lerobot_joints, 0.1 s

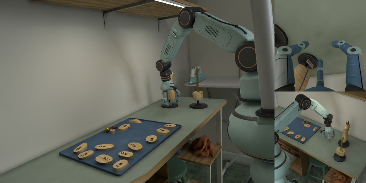R joints 22 47 86 -11 40 -44, 505 -260 74, -4 -16 -99, 86 50 -12, 73, tips 0 -44 146, 38 22 147, -38 22 147. Torso joints 295. Base. Camera -131 950 419, 58 -79 -19, -81 -58 -9
{"j1.pos": 22.3, "j2.pos": 46.8, "j3.pos": 86.2, "j4.pos": -10.9, "j5.pos": 40.0, "j6.pos": -44.4, "grip.pos": 51, "thumb_x.pos": 0.0, "thumb_y.pos": -44.3, "thumb_z.pos": 146.5, "index_x.pos": 38.4, "index_y.pos": 22.5, "index_z.pos": 147.1, "middle_x.pos": -38.5, "middle_y.pos": 21.9, "middle_z.pos": 146.7, "t1.pos": 294.8, "forward.pos": 0.0, "left.pos": 0.0, "turn_left.pos": 0.0}

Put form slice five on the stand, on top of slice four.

{"j1.pos": 19.1, "j2.pos": 49.4, "j3.pos": 81.0, "j4.pos": -3.8, "j5.pos": 43.9, "j6.pos": -48.4, "grip.pos": 51, "thumb_x.pos": 0.0, "thumb_y.pos": -44.4, "thumb_z.pos": 146.4, "index_x.pos": 38.4, "index_y.pos": 22.4, "index_z.pos": 147.1, "middle_x.pos": -38.0, "middle_y.pos": 22.2, "middle_z.pos": 146.7, "t1.pos": 294.8, "forward.pos": 0.1, "left.pos": -0.1, "turn_left.pos": 0.0}
